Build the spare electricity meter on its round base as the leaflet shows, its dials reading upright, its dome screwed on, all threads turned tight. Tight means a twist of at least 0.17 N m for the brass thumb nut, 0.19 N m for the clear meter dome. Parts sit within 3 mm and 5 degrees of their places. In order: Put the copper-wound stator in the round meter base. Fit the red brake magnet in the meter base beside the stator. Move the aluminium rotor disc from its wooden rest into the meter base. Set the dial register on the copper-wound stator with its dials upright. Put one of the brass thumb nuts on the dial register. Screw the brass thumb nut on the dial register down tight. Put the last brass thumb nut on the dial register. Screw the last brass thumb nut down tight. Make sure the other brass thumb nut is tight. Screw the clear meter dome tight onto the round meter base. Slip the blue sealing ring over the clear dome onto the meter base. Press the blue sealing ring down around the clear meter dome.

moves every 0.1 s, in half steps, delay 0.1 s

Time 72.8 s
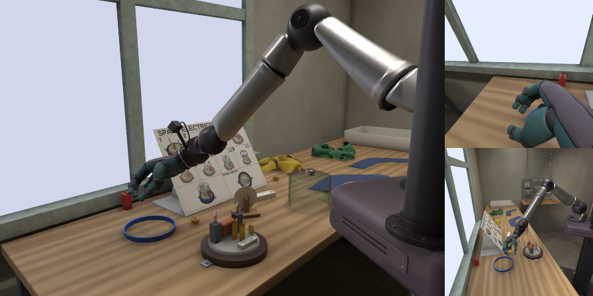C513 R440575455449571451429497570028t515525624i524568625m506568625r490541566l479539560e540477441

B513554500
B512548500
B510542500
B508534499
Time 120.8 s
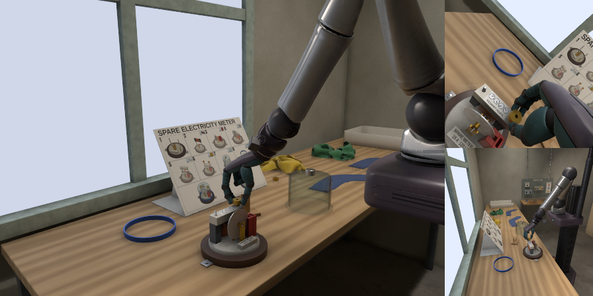C513 R510581456498600498419499559015t515531624i524562625m507560625r490543556l478542551e567457405

R501502501500544500500t500505499i500497499m500498499
R499502504t500499500i500501500m500501500
R496502507501510499500t501497500i499504500m500503500
R495502509t501496500i500506500m500505500
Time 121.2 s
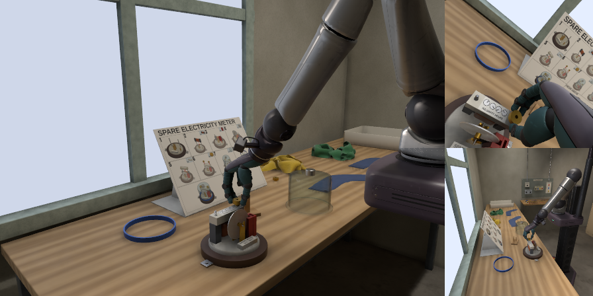C513 R510581457498600498432500573020t514527624i524563625m507562625r490543556l478542551e567459400

R493500507t501484500i500516500m500518500r500498504l501498503
R493500507t502471499i500525500m500527501l500499503
R493500507t502473499r500498507l501498505
R495500509501500499500t500489499r500500504l500499503
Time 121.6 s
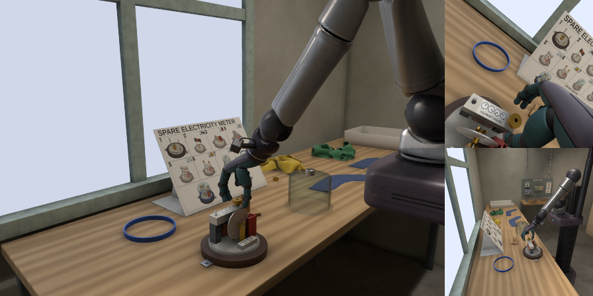C513 R509582458498600499432500574070t515502624i524587626m507587626r490541560l478540554e566460401

R495498509t500501500r500500502
R495498509r500500502l500500502
R493498507
R493498507t500501500r500500502
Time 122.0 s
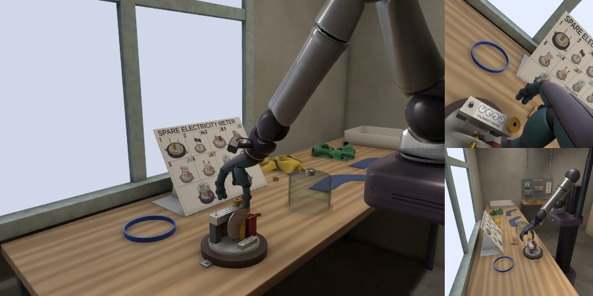C513 R508582459499600499432500574073t515502624i524590625m507590626r490541564l478540557e565460402

R493500507501500499500r500500502l500500502
R496500507
R496500507r500499501
R496498507r500499501l501499501
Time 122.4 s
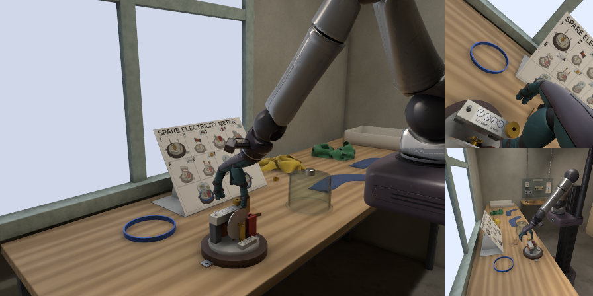C513 R506582460500600500432500574073t515503624i524590625m507590626r490541566l478540559e564460403

R495498509
R493498507t500501500
R487498502
R483498498t500504501
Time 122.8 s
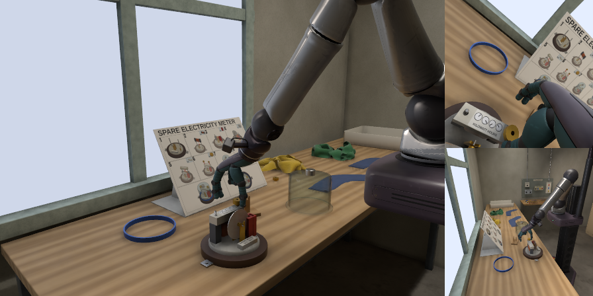C513 R505582461500600500432500574076t515499624i524590625m507590626r490540566l479539560e564460405

R476498499t500506501
R473498505
R477498516t501509501
R482498525t500511501
